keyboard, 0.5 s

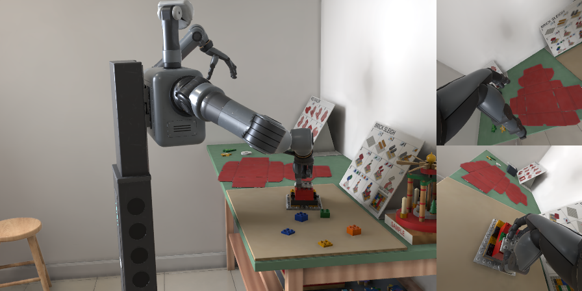R 277 537 1802, -2 100 3, 28 -2 96, 15, tips 17 23 108, 26 65 109, 6 44 68, -13 41 60. L 9 182 2346, 0 100 0, -96 0 -27, 96, tips 17 13 122, 29 -106 123, 6 -107 125, -18 -107 121. Base. Camera 629, -1 21 98, 100 3 0

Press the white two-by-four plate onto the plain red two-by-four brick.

R> d3 f7 w2 x2
